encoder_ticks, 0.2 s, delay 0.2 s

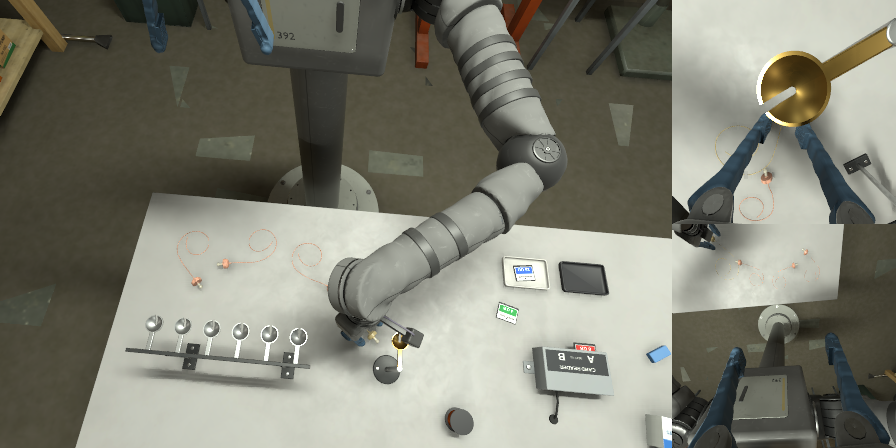R joints 134 31 -82 106 -94 134 -151, 327 -94 449, 0 0 -100, 10 -100 0, 124. L joints 83 28 -90 81 -140 107 72, 624 170 40, 11 13 -99, 79 -62 0, 38. Camera 713 98 813, -37 -2 -93, -10 99 2
3567,2404,1116,3257,983,3574,332,124,2988,2365,1027,2973,458,3270,2864,38

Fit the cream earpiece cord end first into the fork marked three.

3567,2404,1116,3257,983,3574,332,124,2969,2369,1028,2923,461,3233,2834,38
